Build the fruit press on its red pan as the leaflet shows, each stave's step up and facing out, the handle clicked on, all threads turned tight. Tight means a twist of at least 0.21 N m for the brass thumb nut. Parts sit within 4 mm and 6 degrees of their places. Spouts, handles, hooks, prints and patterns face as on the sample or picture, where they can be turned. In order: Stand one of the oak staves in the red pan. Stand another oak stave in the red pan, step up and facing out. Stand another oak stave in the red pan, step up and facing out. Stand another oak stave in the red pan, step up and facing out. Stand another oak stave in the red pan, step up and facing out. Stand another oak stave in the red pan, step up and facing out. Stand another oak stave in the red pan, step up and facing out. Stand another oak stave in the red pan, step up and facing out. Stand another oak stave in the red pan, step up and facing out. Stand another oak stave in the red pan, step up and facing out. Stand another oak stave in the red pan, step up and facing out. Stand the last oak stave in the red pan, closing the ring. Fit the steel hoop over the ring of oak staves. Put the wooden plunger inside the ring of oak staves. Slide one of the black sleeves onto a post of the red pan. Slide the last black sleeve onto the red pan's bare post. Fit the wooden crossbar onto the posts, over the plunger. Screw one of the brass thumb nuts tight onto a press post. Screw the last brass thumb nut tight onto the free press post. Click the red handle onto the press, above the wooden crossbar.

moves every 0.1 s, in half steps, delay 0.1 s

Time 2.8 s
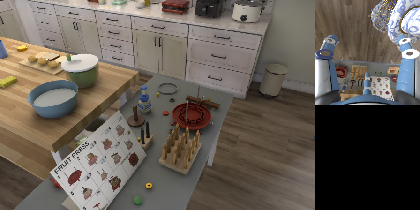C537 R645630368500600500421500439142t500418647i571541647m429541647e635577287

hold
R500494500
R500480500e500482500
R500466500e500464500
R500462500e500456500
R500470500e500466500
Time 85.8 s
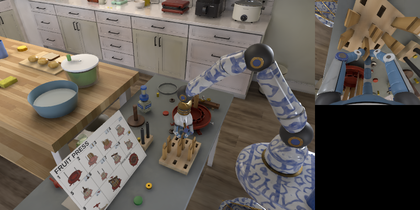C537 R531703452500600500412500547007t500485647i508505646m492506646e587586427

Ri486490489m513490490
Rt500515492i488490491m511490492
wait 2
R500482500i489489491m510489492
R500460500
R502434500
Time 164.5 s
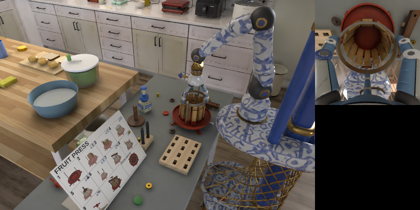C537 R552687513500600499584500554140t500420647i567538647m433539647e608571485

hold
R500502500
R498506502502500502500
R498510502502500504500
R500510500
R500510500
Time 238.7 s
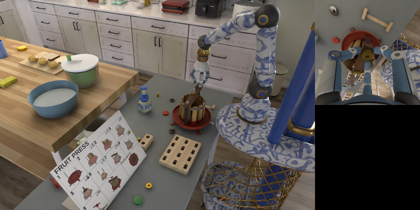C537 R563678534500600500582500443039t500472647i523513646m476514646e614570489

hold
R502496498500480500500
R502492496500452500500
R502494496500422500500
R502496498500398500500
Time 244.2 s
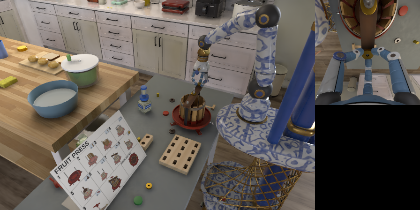C537 R563677534500600500454500589021t500481646i517509647m486511646e615570490

R506498500500616500500
R504498500500618500500
R504498500500618500500m512486491
R504498498500616500500
R504498498498616500500
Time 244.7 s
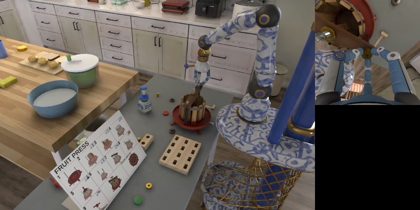C537 R563678534500600501555499583021t500480647i516508647m486509646e615570489

R502498498498618500500
R502498498500618498500
R502498498500616498500
R500498498500616500500t501514494i483492491m512489493e496500492
R500498498500604500500t500507498i492496497m505495497
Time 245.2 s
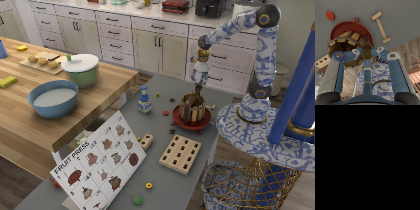C537 R563678534500600500600500492021t500480647i515508646m485509646e615570489

R500496498500584500500t500499500i501500500m501500500
R500496500500554500500i501500500m500501500
Rt500498499i501501499m499501499
Rt500498499i501501499m498500499
Rt500496500i503502500m497501500
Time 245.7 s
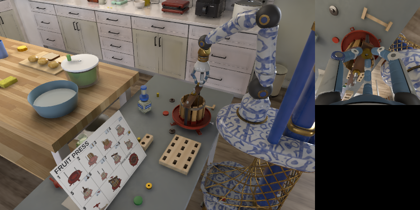C537 R563677534500600501582500443026t500477647i517509647m483511646e615569488

Rt500495500i506504500m493503500
R500498500500490500500t500497500m494503500
R500498500500464500500m496502500
R500498500500434500500
R500498500500406500500
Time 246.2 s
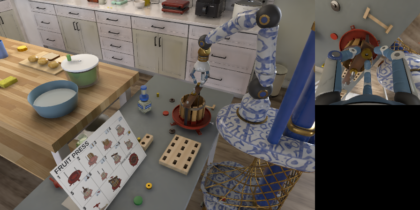C537 R563677534500600501591500459038t500473647i523513646m477513646e615569488

R500500500500390500500
R502500502500386500500
R502500502500384500500
R500500500500384500500
R500500500500384500500
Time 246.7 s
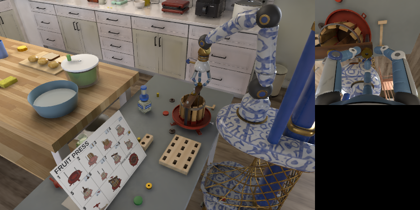C537 R563677534500600501584499554038t500473646i524513647m477513646e615569489

R500500502500384500500
R500498502500382500500
R500498502500382500500
R500500500500384500500
R500500500500384500500
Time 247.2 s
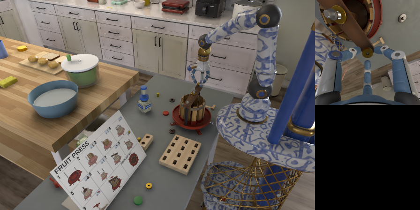C537 R563677534500600500493500600038t500473646i524513647m477513646e615569489

R498500500500384500500
R500500502500384500500
R500500502500384500500
R498498500500382500500
R498498500500384500500
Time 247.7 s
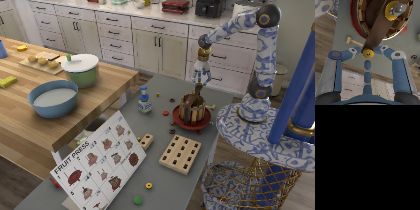C537 R563677534500600500410500543038t500473646i524513647m477513646e615569489

R498500500500384500500
R500500500502384500500
R500500500502384500500
R500500498500382500500
R500500498500382500500
